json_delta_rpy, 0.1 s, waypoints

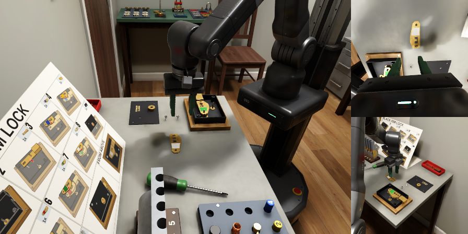R 561 -30 84, -1 0 -100, 88 -47 -1, 45. Base. Camera 942 434 489, -50 -65 -58, -81 59 3

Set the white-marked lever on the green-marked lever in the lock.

{"arm": {"position": {"x": 25.1, "y": 10.3, "z": -19.6}, "rotation": {"roll": 0.2, "pitch": -0.1, "yaw": -0.5}}, "base": {"forward": 0.4, "left": 0.4, "turn_left": 0.0}}
